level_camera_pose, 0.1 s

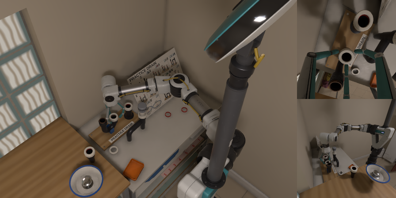R -206 1400 1015, 0 100 0, 65 0 -76, 60, tips 0 -36 200, 32 19 200, -32 18 199. Base. Camera 1522, 0 77 64, 100 0 0
R449850504500600500565500424060t500500500i500500500m500500500 B500500500

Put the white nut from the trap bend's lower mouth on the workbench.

R449850504500600500568500427053t500505500i496497500m504498500
